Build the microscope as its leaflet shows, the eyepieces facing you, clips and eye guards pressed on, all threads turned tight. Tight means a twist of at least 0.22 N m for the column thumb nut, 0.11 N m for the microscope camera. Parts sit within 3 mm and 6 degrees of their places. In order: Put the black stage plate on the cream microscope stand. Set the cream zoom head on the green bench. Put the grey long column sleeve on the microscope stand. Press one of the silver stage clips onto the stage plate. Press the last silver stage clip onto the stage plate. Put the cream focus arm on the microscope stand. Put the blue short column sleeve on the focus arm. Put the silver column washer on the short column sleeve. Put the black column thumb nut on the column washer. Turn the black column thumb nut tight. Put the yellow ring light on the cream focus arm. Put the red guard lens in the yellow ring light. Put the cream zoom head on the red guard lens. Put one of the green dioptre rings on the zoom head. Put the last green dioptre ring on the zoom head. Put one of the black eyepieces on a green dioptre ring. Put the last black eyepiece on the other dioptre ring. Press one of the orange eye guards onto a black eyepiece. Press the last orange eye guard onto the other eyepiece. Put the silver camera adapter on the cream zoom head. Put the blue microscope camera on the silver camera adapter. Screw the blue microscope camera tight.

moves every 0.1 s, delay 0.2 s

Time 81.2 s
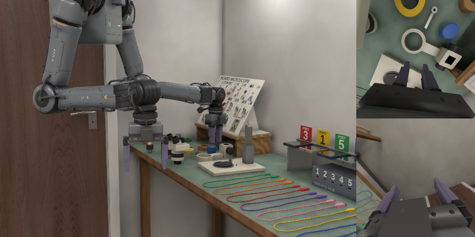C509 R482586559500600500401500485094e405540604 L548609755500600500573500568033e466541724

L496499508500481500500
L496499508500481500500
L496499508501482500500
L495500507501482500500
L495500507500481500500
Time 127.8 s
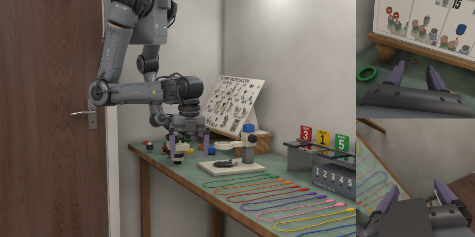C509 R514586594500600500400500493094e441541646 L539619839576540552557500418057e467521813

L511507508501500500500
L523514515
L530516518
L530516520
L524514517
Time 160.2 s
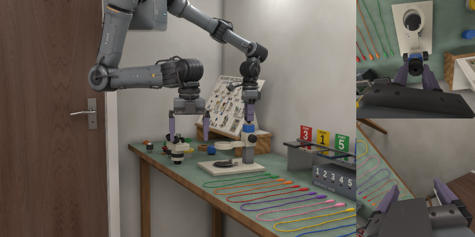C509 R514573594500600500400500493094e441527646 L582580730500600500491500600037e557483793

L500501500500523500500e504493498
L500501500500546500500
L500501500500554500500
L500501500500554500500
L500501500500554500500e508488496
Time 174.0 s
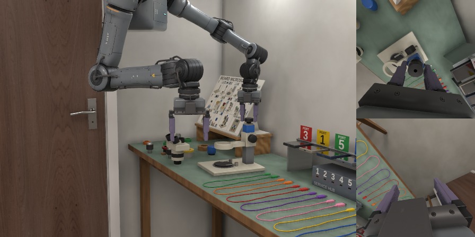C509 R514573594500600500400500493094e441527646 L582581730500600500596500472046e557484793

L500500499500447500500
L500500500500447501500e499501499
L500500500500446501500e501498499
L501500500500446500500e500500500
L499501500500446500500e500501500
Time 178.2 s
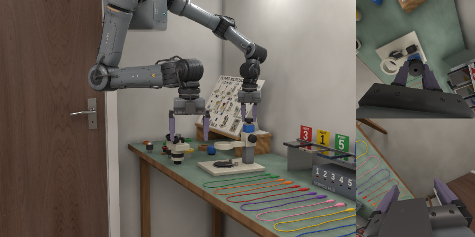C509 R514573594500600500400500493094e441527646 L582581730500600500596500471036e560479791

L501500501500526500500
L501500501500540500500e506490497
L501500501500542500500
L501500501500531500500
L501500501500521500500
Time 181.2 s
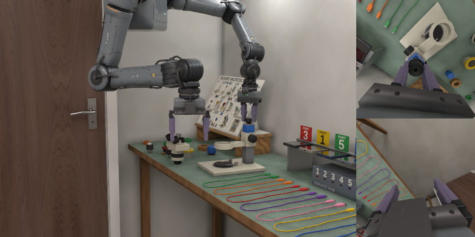C509 R514573594500600500400500493094e441527646 L582581730500600500417500556036e569461782

L500500500500538500500
L499500500500519500500
L499500500500505500500
hold
hold
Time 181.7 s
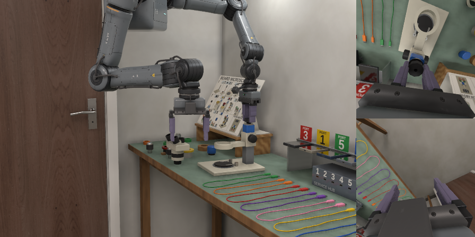C509 R514573594500600500400500493094e441527646 L582581730500600500454500589036e570457779

L499500500500500500510
hold
hold
hold
L501500500
hold
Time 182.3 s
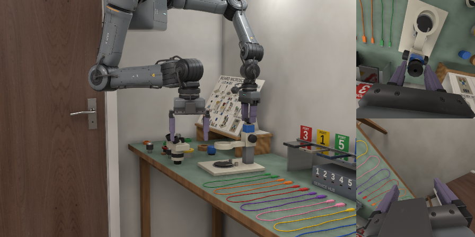C509 R514573594500600500400500493094e441527646 L581581730500600500455500589046e570457779

L500500500500487500500
L500500500500465500500
L500501500500451500500
L501500500500447500500
L500500500500447500500
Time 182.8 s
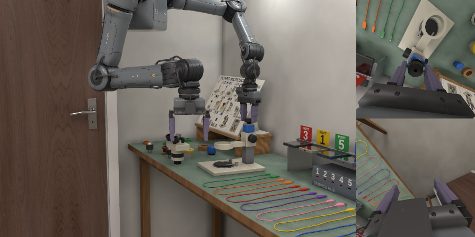C509 R514573594500600500400500493094e441527646 L582581730500600500427500568046e570459781

L500500501500446500500e495511508
L500500500500446500500
L501500500500446500500
L500500500500446500500
L500500500500446500500
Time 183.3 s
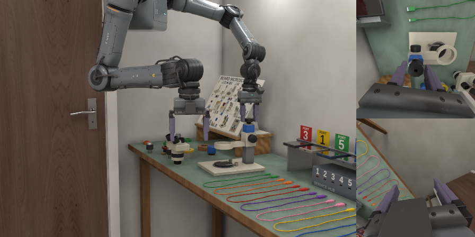C509 R514573594500600500400500493094e441527646 L582581730500600500404500472046e567466786

L500500500500446500500
L500500500500446500500
L499500500500447500500e495509504
L500500500501447500500
L500500500500446500500
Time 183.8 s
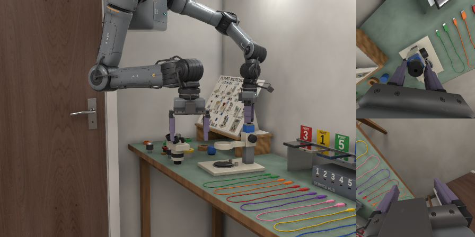C509 R514573594500600500400500493094e441527646 L582581730500600500475500403046e563474790

L500501500500446500500
L500501501500446500500
L500500499500446500500
L500500500500446500500e496508501
L500500500500446500500
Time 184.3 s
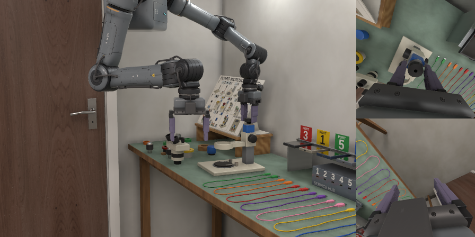C509 R514573594500600500400500493094e441527646 L582581730500600500570500429046e559480792

L500499500500446500500
L500500500500447501500
L500500500500447500500
L500500500500446500500
L500500500500446500500e495507500
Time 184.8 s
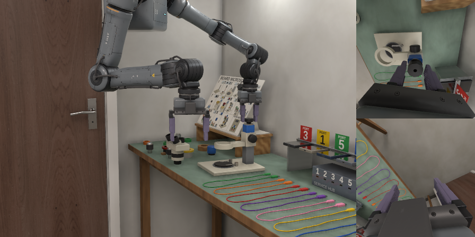C509 R514573594500600500400500493094e441527646 L582581730500600500597500523046e556485793

L500500500500446500500e498503499
L500500499500446500500e500500499
L500501500500446500500
L500500500500446500500
L499500500500446500500
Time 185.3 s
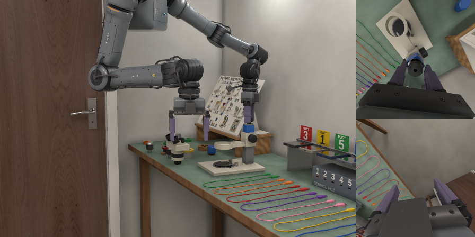C509 R514573594500600500400500493094e441527646 L582581730500600500530500595046e554488793

L500500500500458500500e497505500
L500500500500480500500
hold
L500500500
hold
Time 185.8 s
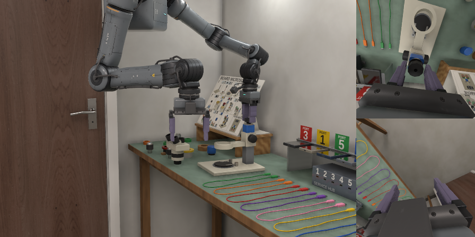C509 R514573594500600500400500493094e441527646 L582581730500600500462500592046e552492793

L500500500500500500460
L500500500500500500460
L500500500500500500460
hold
L500500500500500500462
hold
L500500500500513500500
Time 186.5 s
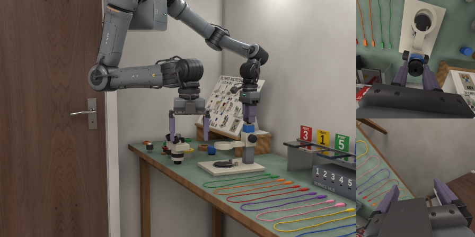C509 R514573594500600500400500493094e441527646 L582581730500600500462500592037e552492793

L500500500500535500500
L500500500500549500500
L500500500500553500500
L500500500500554500500e507489500
L500500500500554500500
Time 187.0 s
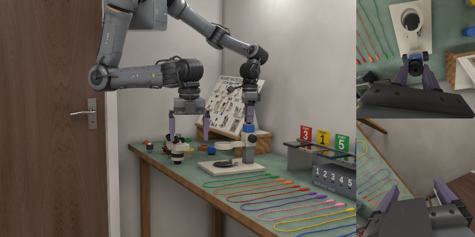C509 R514573594500600500400500493094e441527646 L582581730500600500506500600037e553490793

L500500501500554500500
L500500501500554500500
L500500501500554500500
L500500501500554500500e508488498
L500500501500554500500
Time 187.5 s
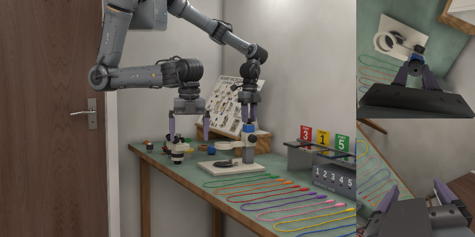C509 R514573594500600500400500493094e441527646 L582581730500600500589500546037e556485793

L500500501500554500500
L500500501500554500500
L501500501500554500500
L501500501500554500500e508486495
L501500501500554500500
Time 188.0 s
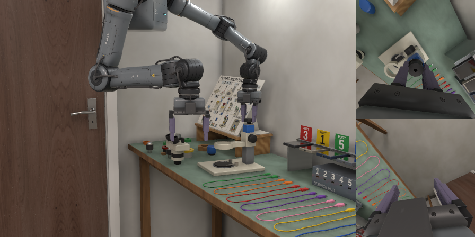C509 R514573594500600500400500493094e441527646 L582582730500600500585500448037e560479791

L501500500500554500500
L501500500500554500500
L501501500500554500500
L501501500500554500500
L501501500500554500500e507486493
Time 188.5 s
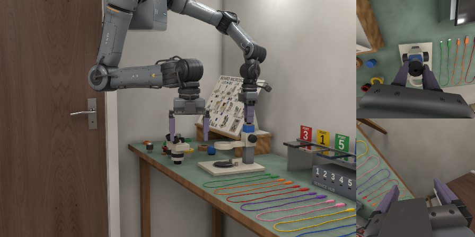C509 R514573594500600500400500493094e441527646 L582582730500600500498500400037e564473789

L501501500500554500500
L501501500500554500500
L500501500500554500500
L500501500500554500500
L500501500500554500500e503493495
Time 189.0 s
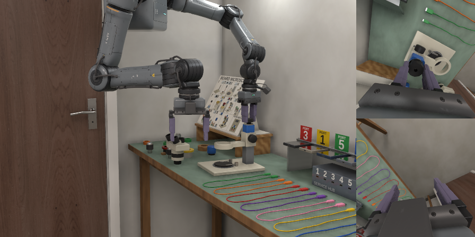C509 R514573594500600500400500493094e441527646 L582582730500600500413500450037e567466785

L500501500500554500500e501498498
L500501500500554500500e501499498
L500501500500554500500
L500501500500554500500
L500501500500541500500
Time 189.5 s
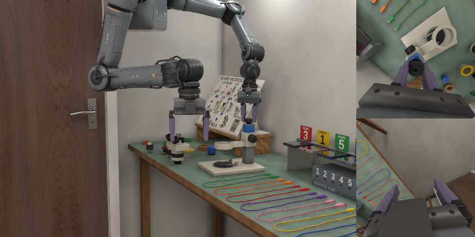C509 R514573594500600500400500493094e441527646 L582582730500600501413500549037e569462783

L500501500500519500500
L500501500500505500500
hold
hold
L500501500500499500510
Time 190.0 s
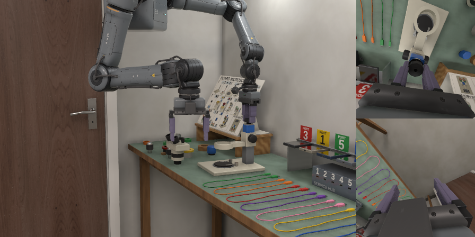C509 R514573594500600500400500493094e441527646 L582582730500600500455500589037e570458780

L500501500500499500509
hold
hold
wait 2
L500499500500488500500
L500499500500468500500
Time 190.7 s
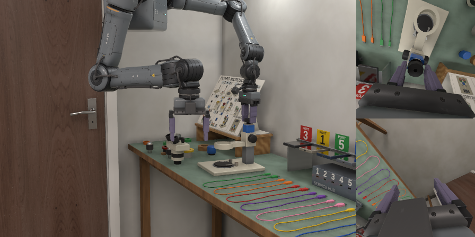C509 R514573594500600500400500493094e441527646 L582582730500600500454500589046e570459780

L500500500500453500500
L499501500500449500500
L500501500500449500500
L500500500500449500500
L500500500500448500500
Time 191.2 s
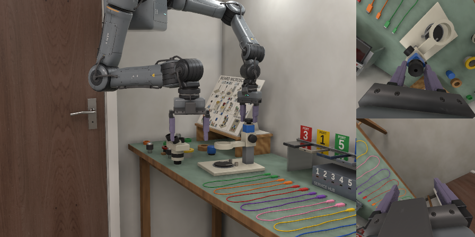C509 R514573594500600500400500493094e441527646 L582582730500600501411500546046e568463784

L500500500500448500500
L500500500500449500500
L500500500500449500500
L500500500500448500500
L500500500500448500500e495509504
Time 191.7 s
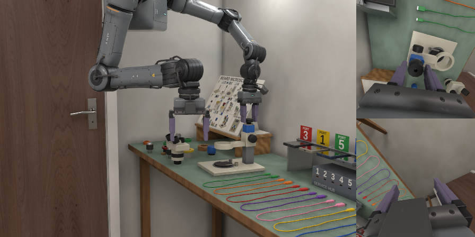C509 R514573594500600500400500493094e441527646 L582582730500600500413500451046e565471788

L500500500500449500500
L500500500500449500500
L500500500500449500500
L500500500501448500500
L500501500501448500500
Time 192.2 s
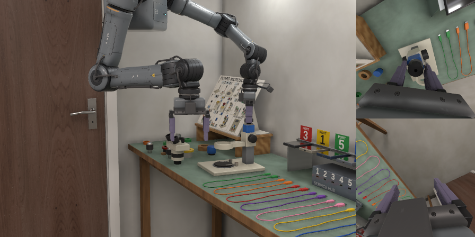C509 R514573594500600500400500493094e441527646 L582582730500600500493500400046e561477791

L500501499500449500500e495509501
L500500500500449500500
L501499500500448500500
L500500500500449500500
L500500500500449500500
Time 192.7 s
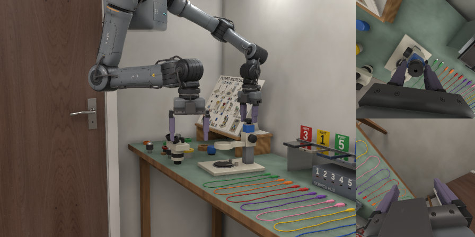C509 R514573594500600500400500493094e441527646 L582582730500600500580500439046e558482792

L500500500500448500500e496507500
L500501500500448500500
L500500500500449500500
L499500500500449500500e497505499
L500500500500448500500e501500499
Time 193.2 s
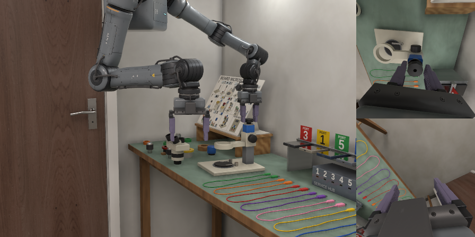C509 R514573594500600500400500493094e441527646 L582582730500600500594500533046e555487793

L501500500500448500500
L500500500500460500500e500501499
L499500500500482500500
L501499500500496500500
L500500500
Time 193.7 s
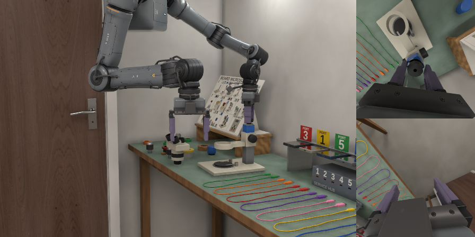C509 R514573594500600500400500493094e441527646 L582582730500600500531500595046e554489793

hold
L500500500500500500460
L500500500500500500460
L500500500500500500460
hold
L500500501500500500463
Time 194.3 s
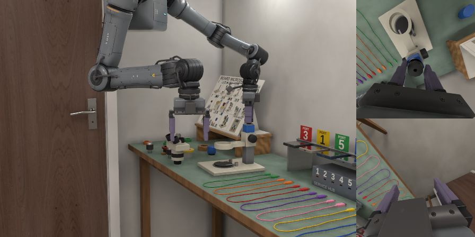C509 R514573594500600500400500493094e441527646 L582582730500600500527500596042e554489793

hold
L500500500500512500500
L500500500500533500500
L500500500500547500500
L500500501500551500500
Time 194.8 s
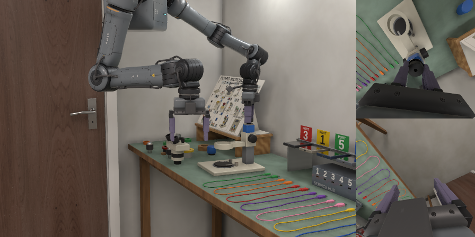C509 R514573594500600500400500493094e441527646 L582582730500600500541500591036e554488793

L500500501500551500500e507488499
L500500501500551500500
L500500501500543500500
L500500501500529500500
L500500501500520500500
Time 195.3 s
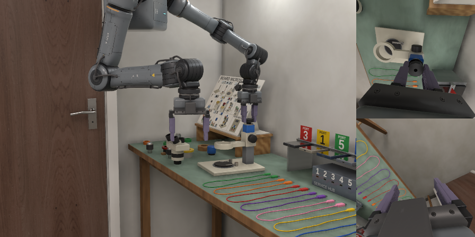C509 R514573594500600500400500493094e441527646 L582582730500600500598500520036e557483792

L500500501500518500500
L500500501500517500500
L501500501500517500500
L501500501500525500500
L501500501500538500500e506490498
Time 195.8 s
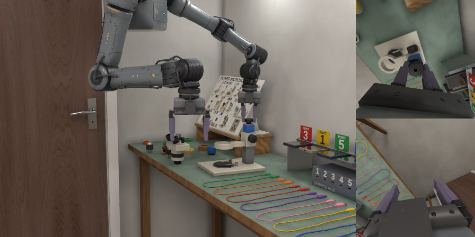C509 R514573594500600500400500493094e441527646 L582582730500600500598500481036e558481792

L501500501500548500500
L501500501500551500500
L501500501500543500500
L501500501500530500500
L501500501500521500500
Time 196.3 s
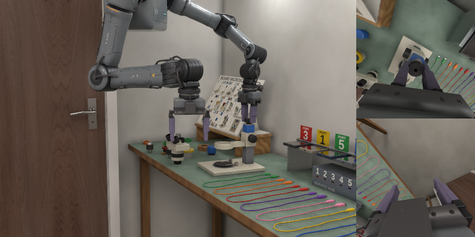C509 R514573594500600500400500493094e441527646 L582582730500600500556500417036e561477791

L501500501500518500500
L501500500500517500500
L501500500500517500500
L501500500500517500500
L501500500500517500500e503494498
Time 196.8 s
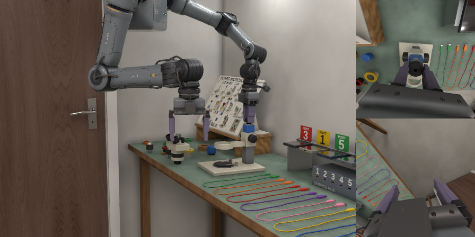C509 R514573594500600500400500493094e441527646 L582582730500600500520500402036e562475790

L501500500500517500500
L500500500500495500500
hold
hold
hold
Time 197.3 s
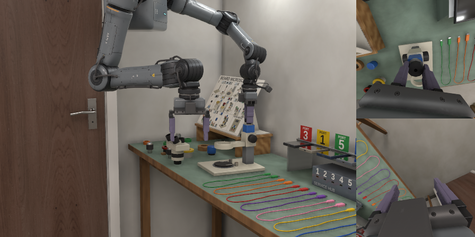C509 R514573594500600500400500493094e441527646 L582582730500600500507500400036e563473789

hold
L500500500500519500500
L500500500500538500500
L500500500500545500500
L500500500500543500500
L500500500500482500500
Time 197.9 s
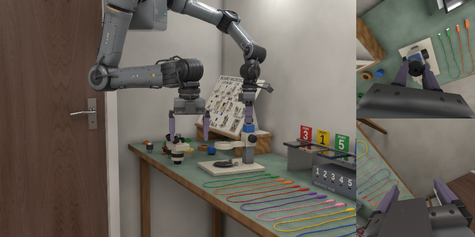C509 R514573594500600500400500493094e441527646 L582582730500600500472500404036e564472789

hold
hold
hold
hold
L500500500500499500540
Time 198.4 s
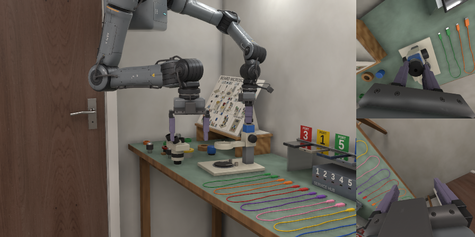C509 R514573594500600500400500493094e441527646 L582582730499600500478500402036e564472789

L500500500500499500540
L500500500500500500540
L500500500500500500540
L500500500500499500540
L500500500500499500537
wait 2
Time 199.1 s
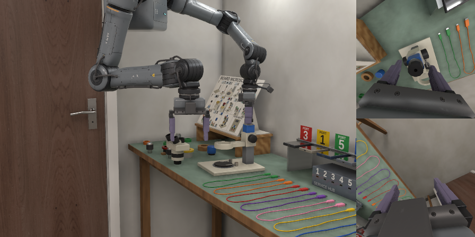C509 R514573594500600500400500493094e441527646 L582582730499600500479500402076e564472789

hold
hold
L500494500
L500482500
L494478504
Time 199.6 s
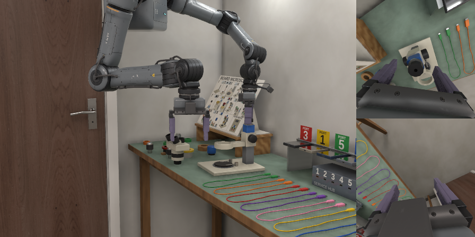C509 R514573594500600500400500493094e441527646 L581582730499600501479500402093e564473789

L483482512500498500500
L471494520500493500500e490494525
L464507525500489500500
L461516526500486500500
L461520525500484500500
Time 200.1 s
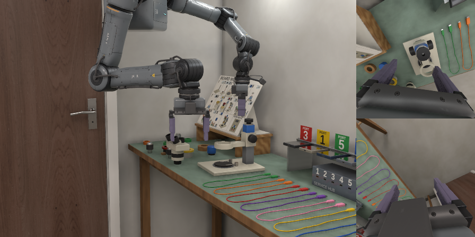C509 R514573594500600500400500493094e441527646 L573574736500600500486500401093e561468797

L462521525500484500500
L462522526500484500500
L462523526500484500500
L463523525500484500500
L463522525500484500500e478505518
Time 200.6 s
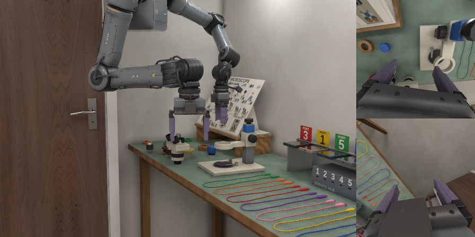C509 R514573594500600500400500493094e441527646 L551586750500600500516500401093e550474811

L463522525500484500500
L463523525500483500500
L463524525500483500500
L464525524500484500500
L466527523499486500500
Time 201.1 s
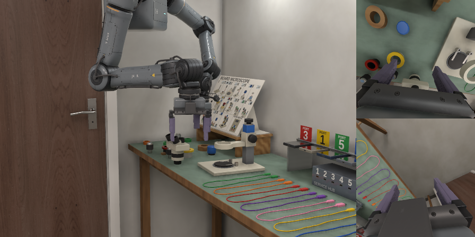C509 R514573594500600500400500493094e441527646 L530599764500600501547501411093e537478821

L470528520499489500500
L477527515500492500500
L486524509500496500500e499514493
L494521504
L499515501
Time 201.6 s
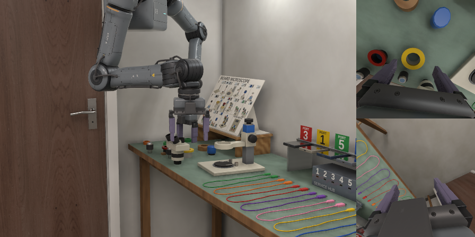C509 R514573594500600500400500493094e441527646 L514614775499600500565501424093e528483825

hold
hold
L501500500
hold
L501504500
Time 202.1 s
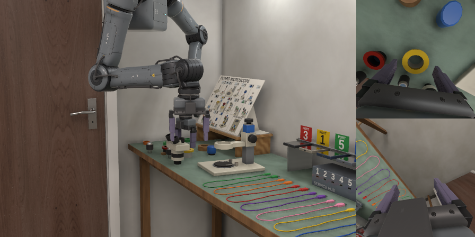C509 R514573594500600500400500493094e441527646 L513619776499600500565501424093e528487822

L502510502
L502514503500500499500
L501513501
L499509500
hold
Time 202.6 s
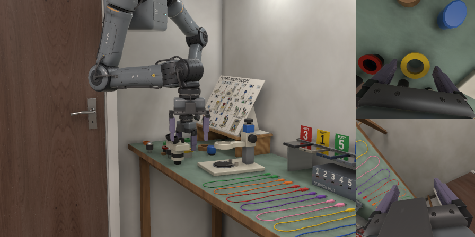C509 R514573594500600500400500493094e441527646 L514623777500600500565500424093e528490820

hold
hold
hold
L501500500
hold
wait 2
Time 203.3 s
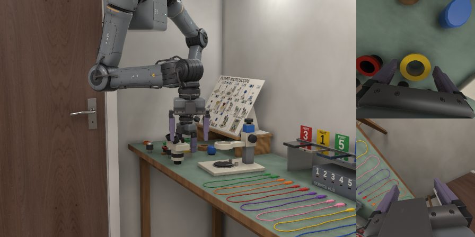C509 R514573594500600500400500493094e441527646 L514625777500600500565500424093e528491819

L500500500500501500460
L500500500500501500460
L500500500500500500460
hold
L500500500500500500460
L500500500500500500490
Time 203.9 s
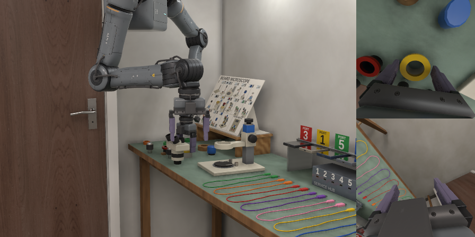C509 R514573594500600500400500493094e441527646 L514625777500600500564500423076e528491819

L501493500500500500490
L502482498500500500490
L507473491500499500500
L514469480500498500500
L520469470500497500500
